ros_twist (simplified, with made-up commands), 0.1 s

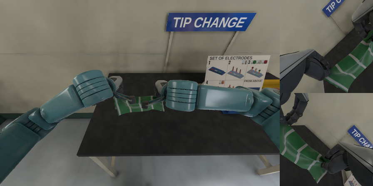R 479 -85 200, 23 0 -97, 97 0 23, 0, tips 16 40 123, 21 53 125, 4 54 124. L 478 90 221, 24 0 -97, -97 0 -24, 0, tips 15 -41 123, 21 -55 125, 4 -55 124. Base. Head 0 43. Camera 156 0 535, 73 0 -68, 0 -100 0

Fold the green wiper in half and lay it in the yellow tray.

right_twist: {linear: {x: 0.000, y: 0.000, z: 0.000}, angular: {x: 0.00, y: 0.00, z: 0.00}}
right_gripper: {position: 0.000}
right_thumb: {thumb_x: 0.000, thumb_y: 0.000, thumb_z: 0.000}
right_index: {index_x: 0.000, index_y: 0.000, index_z: 0.000}
right_middle: {middle_x: 0.000, middle_y: 0.000, middle_z: 0.000}
left_twist: {linear: {x: 0.000, y: 0.000, z: 0.000}, angular: {x: 0.00, y: 0.00, z: 0.00}}
left_gripper: {position: 0.000}
left_thumb: {thumb_x: 0.000, thumb_y: 0.000, thumb_z: 0.000}
left_index: {index_x: 0.000, index_y: 0.000, index_z: 0.000}
left_middle: {middle_x: 0.000, middle_y: 0.000, middle_z: 0.000}
cmd_vel: {linear: {x: 0.000, y: 0.000}, angular: {z: 0.00}}
head: {pan: 0.00, tilt: 0.00}
